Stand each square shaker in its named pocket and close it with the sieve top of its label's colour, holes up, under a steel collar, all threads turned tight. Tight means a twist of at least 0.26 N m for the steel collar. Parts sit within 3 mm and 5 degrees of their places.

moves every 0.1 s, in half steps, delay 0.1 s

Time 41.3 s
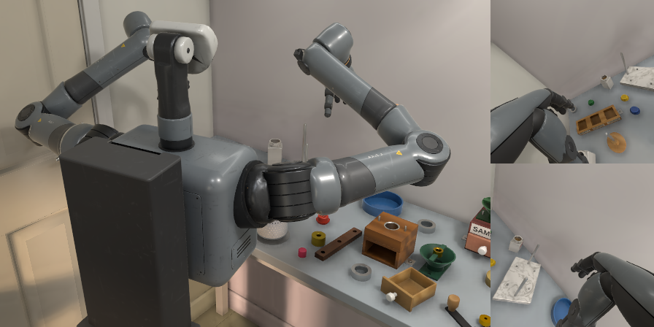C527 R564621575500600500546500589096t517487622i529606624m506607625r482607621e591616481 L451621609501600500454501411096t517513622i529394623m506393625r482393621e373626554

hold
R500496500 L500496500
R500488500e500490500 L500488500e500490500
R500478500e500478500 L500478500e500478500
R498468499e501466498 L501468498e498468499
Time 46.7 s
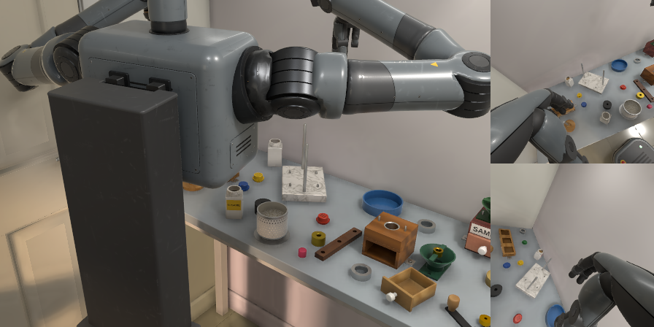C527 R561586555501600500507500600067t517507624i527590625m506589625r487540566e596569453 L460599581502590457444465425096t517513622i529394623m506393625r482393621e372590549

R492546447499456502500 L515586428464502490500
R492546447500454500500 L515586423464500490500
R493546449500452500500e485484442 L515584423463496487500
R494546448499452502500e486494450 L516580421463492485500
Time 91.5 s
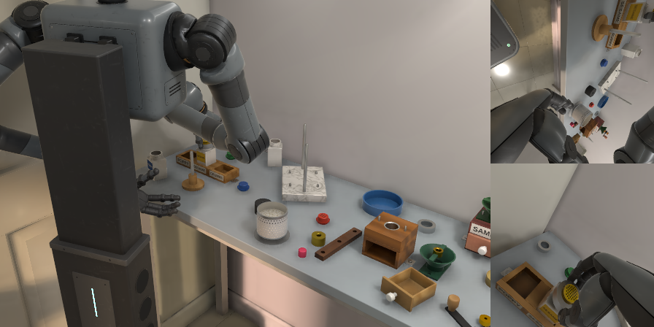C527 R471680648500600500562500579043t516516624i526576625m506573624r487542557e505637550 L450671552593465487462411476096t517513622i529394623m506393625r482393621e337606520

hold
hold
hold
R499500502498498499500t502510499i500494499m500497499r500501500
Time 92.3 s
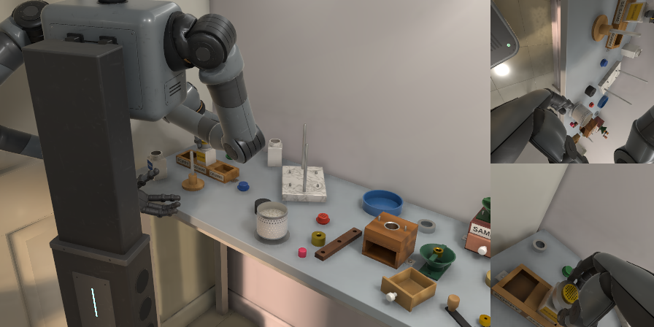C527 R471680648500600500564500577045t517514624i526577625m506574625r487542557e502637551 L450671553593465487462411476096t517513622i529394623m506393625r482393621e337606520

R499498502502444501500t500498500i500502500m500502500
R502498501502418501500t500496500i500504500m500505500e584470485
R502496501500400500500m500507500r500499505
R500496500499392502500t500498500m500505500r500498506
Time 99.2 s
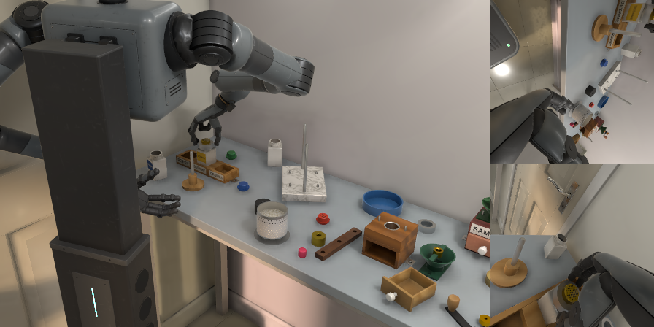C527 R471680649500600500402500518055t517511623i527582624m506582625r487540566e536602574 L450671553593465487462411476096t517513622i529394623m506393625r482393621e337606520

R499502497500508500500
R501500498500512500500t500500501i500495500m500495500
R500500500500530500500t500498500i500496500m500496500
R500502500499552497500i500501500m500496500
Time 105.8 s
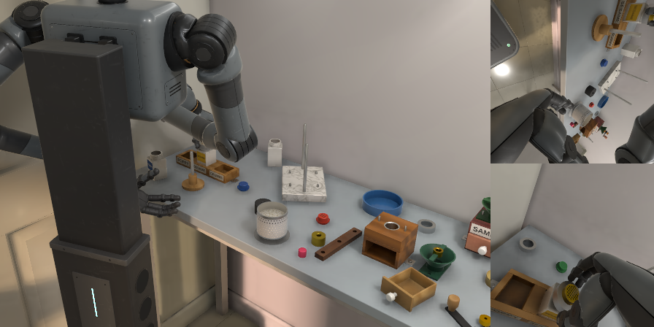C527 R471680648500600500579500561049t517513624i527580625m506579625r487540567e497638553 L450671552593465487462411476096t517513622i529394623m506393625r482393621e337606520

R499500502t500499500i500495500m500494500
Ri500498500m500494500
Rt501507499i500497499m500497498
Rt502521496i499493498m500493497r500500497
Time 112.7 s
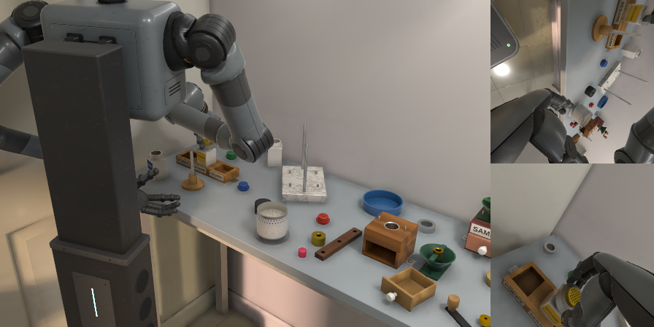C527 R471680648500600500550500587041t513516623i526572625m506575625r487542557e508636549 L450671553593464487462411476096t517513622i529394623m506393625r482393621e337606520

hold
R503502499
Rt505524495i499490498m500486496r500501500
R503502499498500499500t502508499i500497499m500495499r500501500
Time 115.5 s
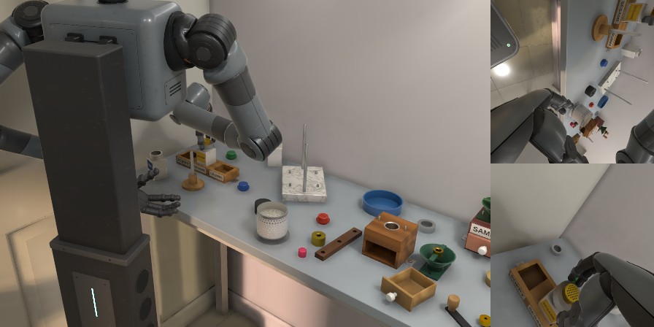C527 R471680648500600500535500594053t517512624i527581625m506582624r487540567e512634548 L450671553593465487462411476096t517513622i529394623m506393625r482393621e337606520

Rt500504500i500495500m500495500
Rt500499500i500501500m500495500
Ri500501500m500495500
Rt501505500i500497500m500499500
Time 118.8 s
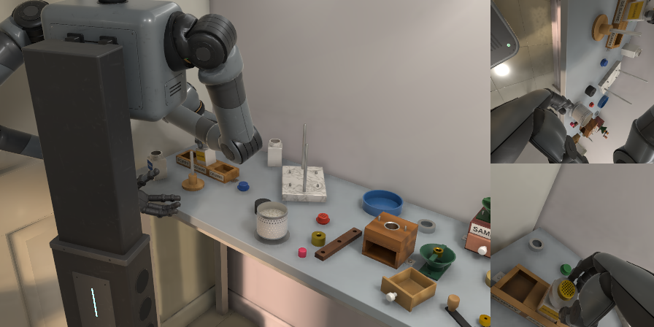C527 R471680647500600500569500573039t516518623i526579625m506568622r486542557e500638551 L450671552593465487462411476096t517513622i529394623m506393625r482393621e337606520

R497500501500488500500t501494500i501505500m500508501r500499502
R497500501500474500500t501493500i501507500m500512501r500499505e532492493
R499500502500454500500t500495500i500505500m500513501r500499505
R502500501502434501500t500499500i500501500m500508501r500499506
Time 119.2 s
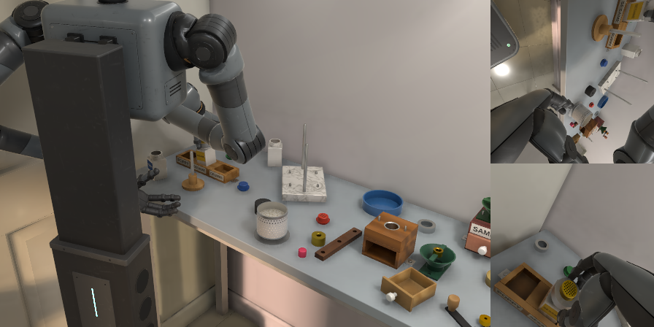C527 R471680648500600500560500580051t517513623i527583625m506576623r487542559e504637550 L450671553593465487462411476096t517513622i529394623m506393625r482393621e337606520

R503500499501422503500i500497500m500502501r500499505
R503500499500434500500i500496500m500498501r500499504e570470495
R502498501500452500500
R499498502501474503500i500499500m500499500r500500501
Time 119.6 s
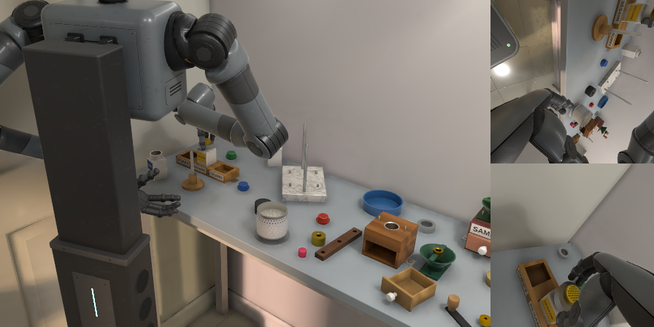C527 R471680648501600500515500599055t517511623i527583625m506583625r487540565e518632548 L450671552593465487462411476096t517513622i529394623m506393625r482393621e337606520

R497500501r500500501
R498500499500500500500
R500500500
Rt499503500i500497500m500497500
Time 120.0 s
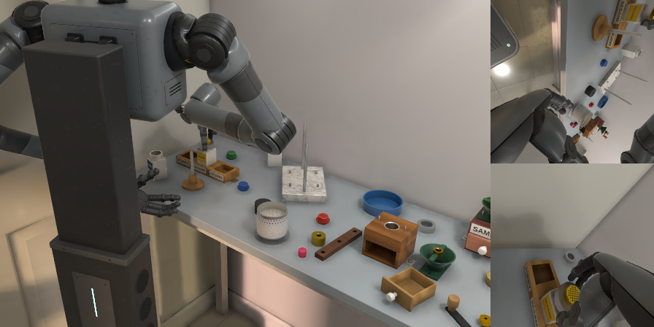C527 R471680648500600500504500600054t517511623i527582625m506582625r487540567e521630548 L450671553593465487462411476096t517513622i529394623m506393625r482393621e337606520

Rt499505500i500495500m500495500
R502500501t500505500m500495500
Rt500500501i500495500m500495500
Rt500499500i500495500m500495500
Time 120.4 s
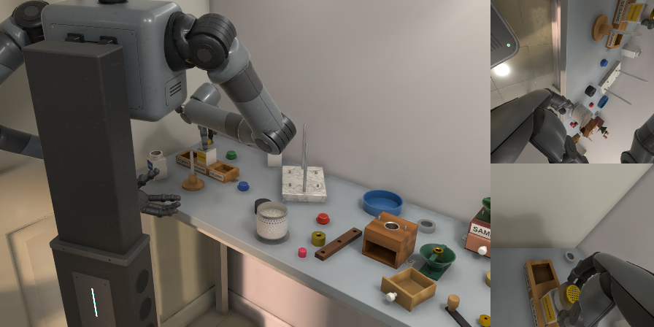C527 R471680648500600500504500600047t517515623i526578625m506578625r487540567e521630548 L450671553593465487462411476096t517513622i529394623m506393625r482393621e337606520

Rt500499500i500498500m500495500
Rt501507499i500497499m500497499
Rt502524496i499491498m500492497r500500498
Rt503537490i499483496m500485494r500500497
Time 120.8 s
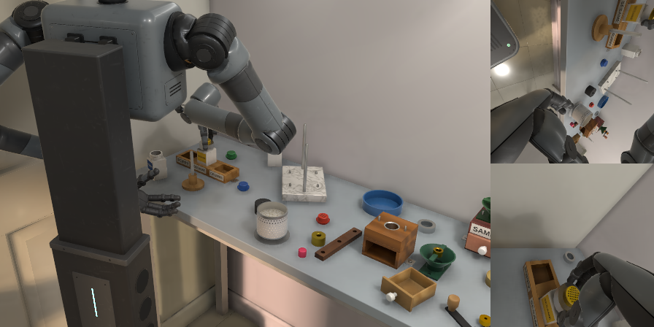C527 R471680648500600500504500600045t517513623i526575625m506574625r487540567e521630548 L450671553593465487462411476096t517513622i529394623m506393625r482393621e337606520

Rt504540488i498481496m500482494
Rt504540487i498479495m500480493r500500497
R501500498r500500497
Rr500500497
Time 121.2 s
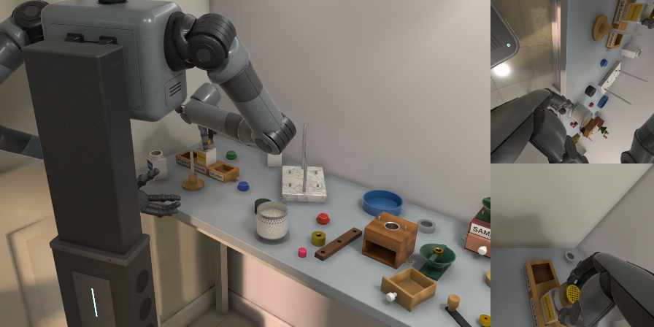C527 R471680648500600500504500600041t516517623i526575625m506574624r487540564e521630548 L450671552593465487462411476096t517513622i529394623m506393625r482393621e337606520

R503500499r500500497
R503500499500504500500
R503500499500522500500r500501497
R500500500500540500500
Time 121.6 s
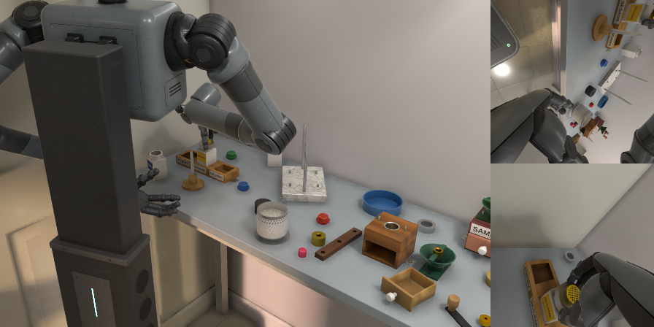C527 R471680648500600500505500600041t516517623i526575625m506574624r487540560e521630548 L450671553593465487462411476096t517513622i529394623m506393625r482393621e337606520

R500500500498544499500
R503500499498540499500t510539488r500501499
R504500498501524498500
R501500498500510500500t514539488r500501499
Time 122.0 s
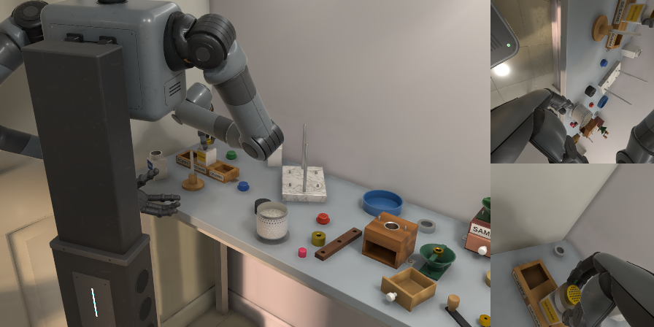C527 R471680648500600500532500595041t510517623i526574625m506574624r487541558e513634548 L450671553593464487462411476096t517513622i529394623m506393625r482393621e337606520

hold
hold
R498500499498514499500t515539487i498478494m500480493r500501500
R498500499498524499500
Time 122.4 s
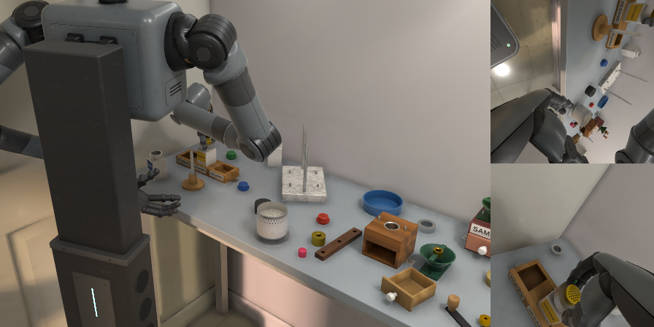C527 R472680648499600500535500594041t510517623i526574625m506574624r487542557e512635548 L450671553593465487462411476096t517513622i529394623m506393625r482393621e337606520

R498500499500518500500
Rt512540487i498477494m500486495
hold
hold
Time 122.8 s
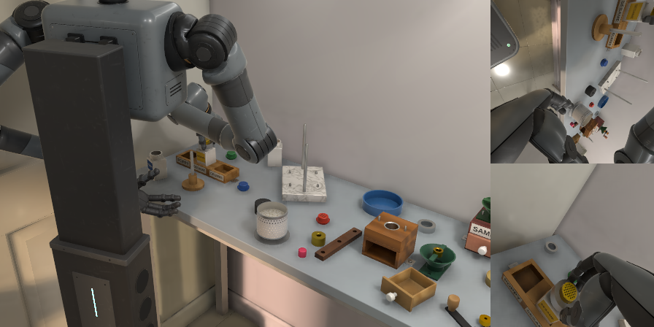C527 R472680648500600500545500590038t514518623i526575625m506569623r486543557e509636548 L450671552593465487462411476096t517513622i529394623m506393625r482393621e337606520

R493500500500512500500
R493500500500520500500
R495500501500516500500
Rt512541485i497472492m500487495
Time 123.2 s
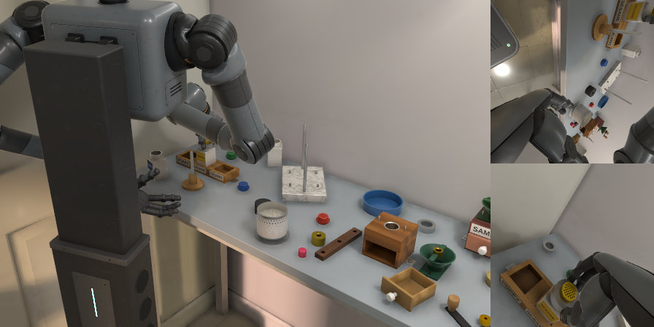C527 R472680647500600500551500586035t515520623i526576625m506567623r486543557e507637548 L450671552593465487462411476096t517513622i529394623m506393625r482393621e337606520

Ri497469491m500490497
hold
R490500506t508529491i498477495m500495499
Rt502509498i499492499m500504501
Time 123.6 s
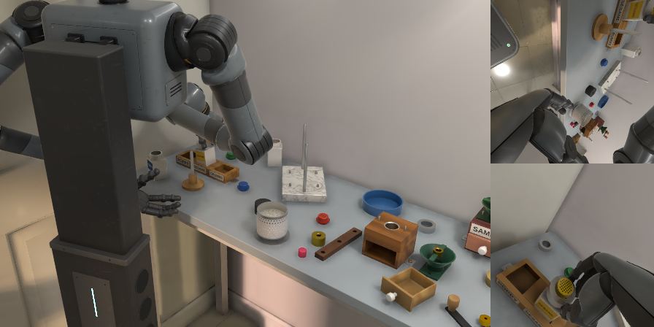C527 R473680647501600500553500585026t517524623i526575625m506557620r486543557e506637548 L450671552593465487462411476096t517513622i529394623m506393625r482393621e337606520

R488500509502496501500t499498500i500501500m500507502
Rt499497500i500501500m500508502e509496505
R489500507501494503500t500497500i500502500
R491500507499492502500t501497500i500502500m500507502
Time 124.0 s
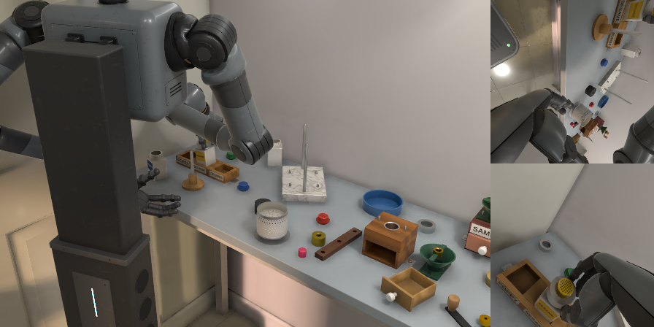C527 R473680647501600500553499585031t516521623i526578625m506560620r486543557e507637548 L450671552593465487462411476096t517513622i529394623m506393625r482393621e337606520

R491500507499486502500t501493500i500505499m500512502r500499501
R490500506502470501500t501490500i501510499m500522503r500499505
R491498507502452501500t500493500i501507499m500526503r500497507
R498500503500434500500i500502500m500516502r500498507
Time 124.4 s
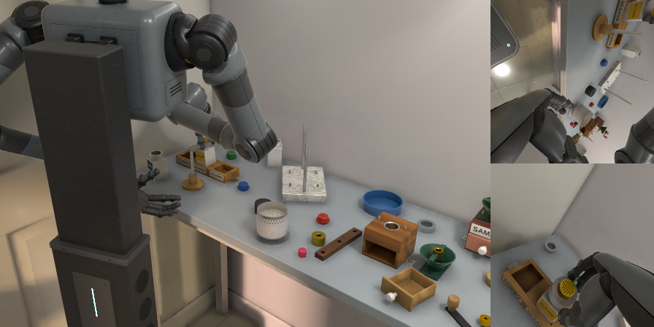C527 R472680648500600500542500591047t517514623i527583625m506572623r487542558e510635548 L450671552593465487462411476096t517513622i529394623m506393625r482393621e337606520

R502500501499422502500i500497500m500503501r500499505
R504498500501432503500i500495500m500496500e569458506
R503498499502452501500t500501500m500495500
R500500500502476501500r500500501
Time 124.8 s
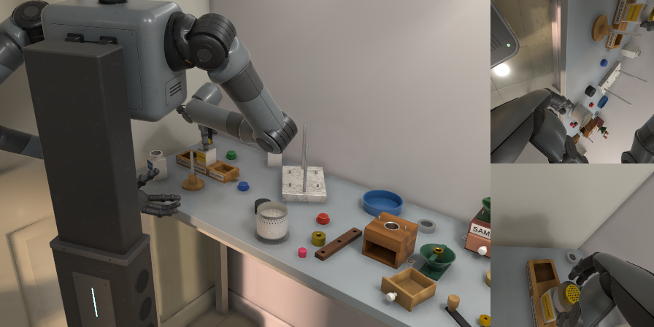C527 R472680648500600500494500600057t516511623i527584624m506585624r487540566e524628548 L450671552593465487462411476096t517513622i529394623m506393625r482393621e337606520

hold
R497498501499498502500
hold
R502500501500500500500
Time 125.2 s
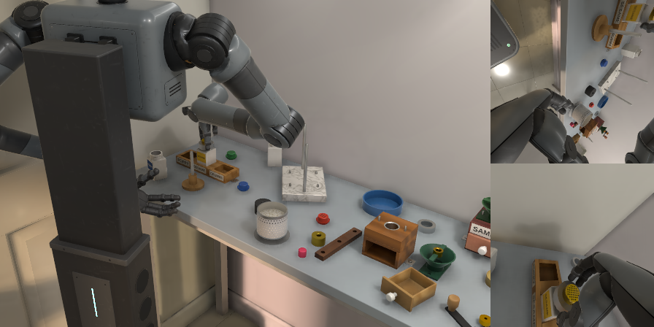C527 R471680648500600500483500599054t517511623i527582624m506582624r487540567e527626549 L450671553593465487462411476096t517513622i529394623m506393625r482393621e337606520

Rt500503500i500497500m500497500
Rt500505500i500495500m500495500
Ri500495500m500495500
R498500499t500504500i500495500m500495500
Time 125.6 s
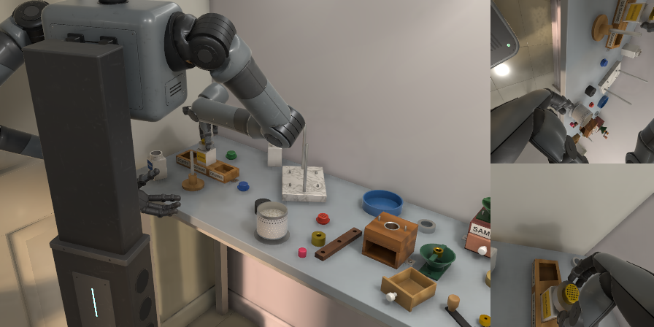C527 R472680648500600500483500599050t517514623i527579624m506580624r487540567e527626549 L450671553593465487462411476096t517513622i529394623m506393625r482393621e337606520

Rt500499500i500500501m500495500
Ri500501500m500495500
Rt501501500i500499500m500501500
Rt501517498i499492498m500495498r500500499
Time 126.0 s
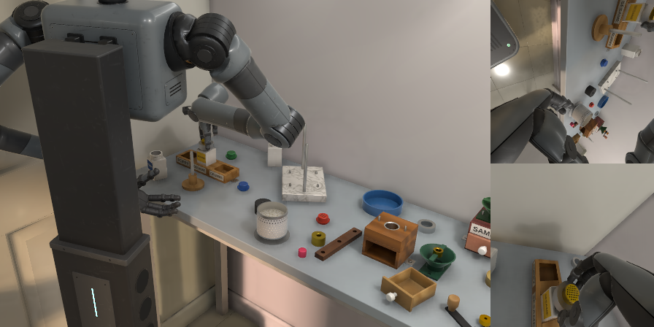C527 R472680648500600500483500599046t516514623i526578625m506575625r487540567e527626549 L450671552593465487462411476096t517513622i529394623m506393625r482393621e337606520

Rt503532493i499485497m500488496r500500497
Rt504540488i498480496m500481494
Ri498480496r500500497
Rt505539487i498478495m500480493r500500497
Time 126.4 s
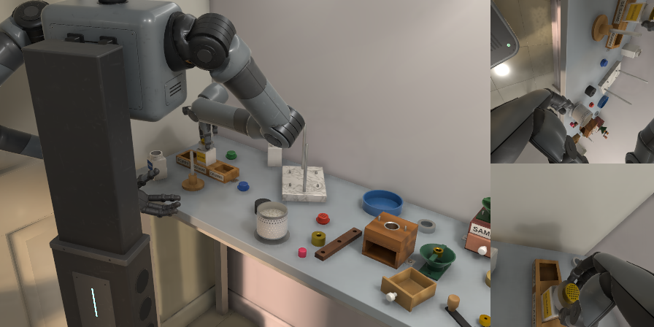C527 R472680648500600500483500599041t516518623i526577624m506574624r487540564e527626549 L450671552593465487462411476096t517513622i529394623m506393625r482393621e337606520

Rr500500497
Rr500500497
R500500500500504500500
R500500500500522500500r500501497
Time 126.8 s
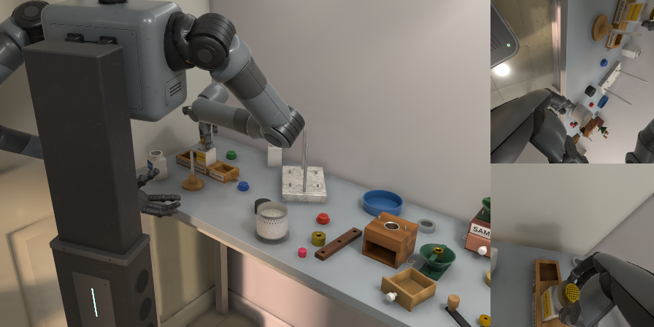C527 R472680648500600500483500599041t516518623i526576625m506574624r487540561e527626549 L450671552593465487462411476096t517513622i529394623m506393625r482393621e337606520

R500500500500540500500
R500500500500544500500
R500500500501538498500t509539487r500501498
R500500500501524498500
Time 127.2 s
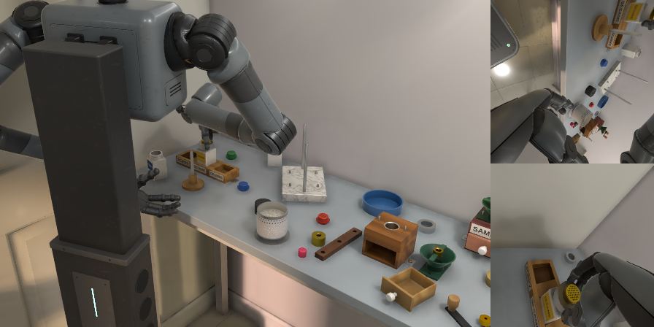C527 R471680648499600500506500600040t510518623i526575624m506574624r487541558e520631547 L450671552593465487462411476096t517513622i529394623m506393625r482393621e337606520

R500500500t513539487m500482494r500501499
hold
hold
R497500501498520499500t513539487
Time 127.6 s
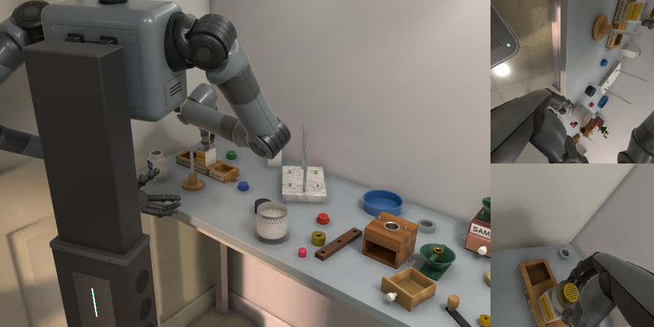C527 R472680648500600501516499599038t511519623i526575625m506571624r486542556e518632547 L450671552593465487462411476096t517513622i529394623m506393625r482393621e337606520

R498500499498534499500e471512506
R496500500500526500500
Rt511538485i497471492m500491498
R491502504i497470491m500496500
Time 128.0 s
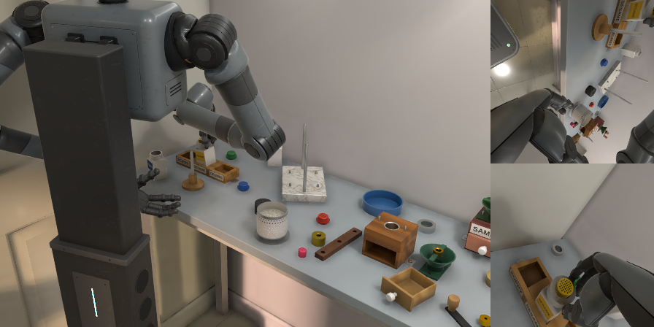C527 R473680647501600500530500595026t514525622i526576625m506560620r486542556e514634547 L450671552593465487462411476096t517513622i529394623m506393625r482393621e337606520

Rm500499501
R488502505499502502500t511533487i498476494m500502502
R492502502499516502500t510526492i498479496m500506503
R497502498500534500500t510518495i498483497m500509504r500501499
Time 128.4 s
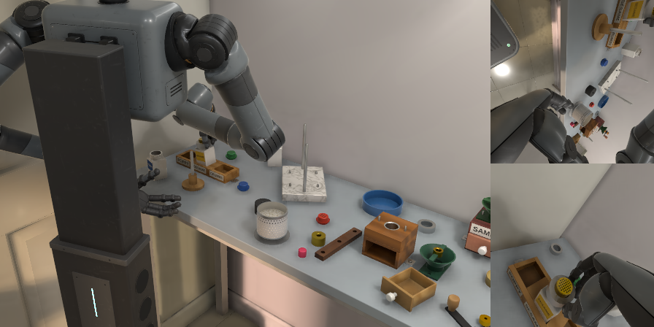C527 R473680647501600500533500594023t514527622i526575625m506556621r486542556e514634547 L450671552593465487462411476096t517513622i529394623m506393625r482393621e337606520

R498502496500554500500t509511498i498485498m500503501
R498502496500564500500t508507499i499489498m500501500
R495502497500556500500t506505499i499492498m500500499e448510518
R493500500500540500500t505503500m500502500r500500501e472502523
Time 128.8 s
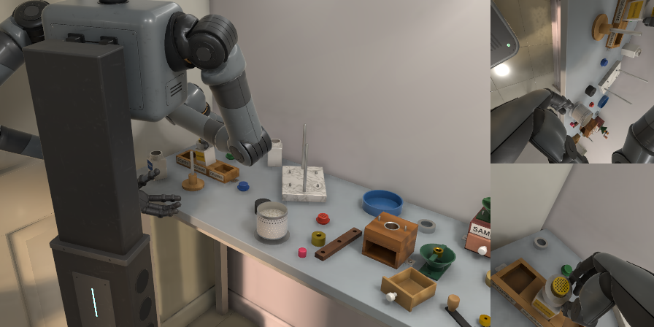C527 R474680645500600500563500577021t516528622i526569625m506562623r486543556e504638548 L450671552593465487462411476096t517513622i529394623m506393625r482393621e337606520

R491500504500520500500t501505499i500495499m500499500
R491500507500508500500t501504500i500496500
hold
Rt503502500m500500501r500499501
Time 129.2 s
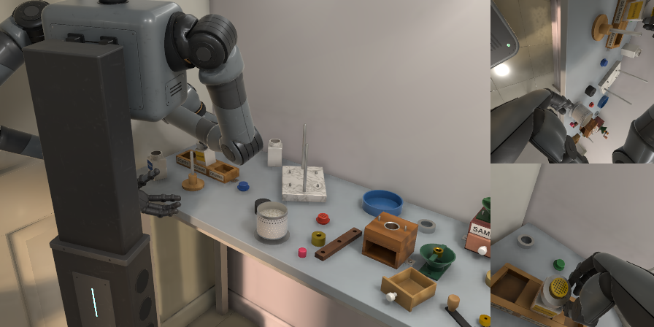C527 R474680645500600500577500564018t514530622i525566624m506562623r486543556e500638550 L450671552593465487462411476096t517513622i529394623m506393625r482393621e337606520

Ri500498500
Rt503497501i500502500m500506501r500499503
Rt503488501i501510500m500514501r500499505
Rt503482501i501515500m500519501r500499505
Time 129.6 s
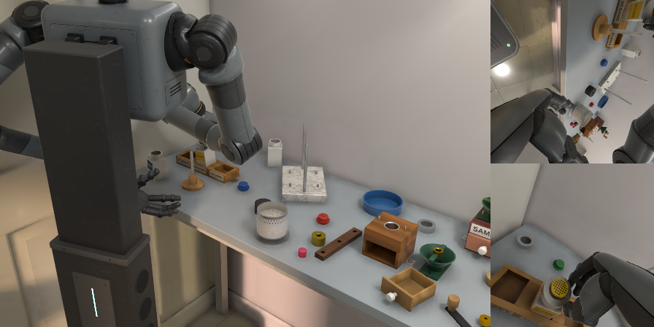C527 R474680645500600500577500563019t514529622i525567625m506563624r487542558e500638550 L450671552593465487462411476096t517513622i529394623m506393625r482393621e337606520

Rt503483500i501514500m500516500r500499506
Rt502488500r500499505
R503500499t501496500m500503500r500499504
hold
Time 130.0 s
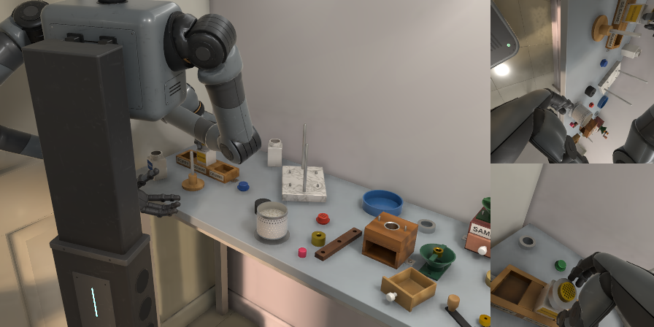C527 R473680646500600500577500564056t517510623i527582625m506582624r487541565e500638551 L450671553593465487462411476096t517513622i529394623m506393625r482393621e337606520

Rt500502500
hold
hold
hold
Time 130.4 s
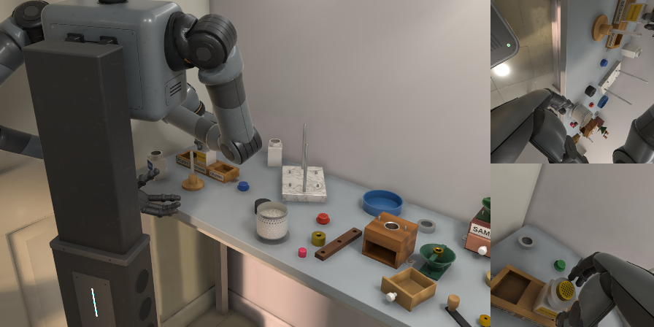C527 R474680645500600500577500564057t517510623i527583625m506583625r487540567e500638551 L450671552593465487462411476096t517513622i529394623m506393625r482393621e337606520

R498500499
hold
hold
hold
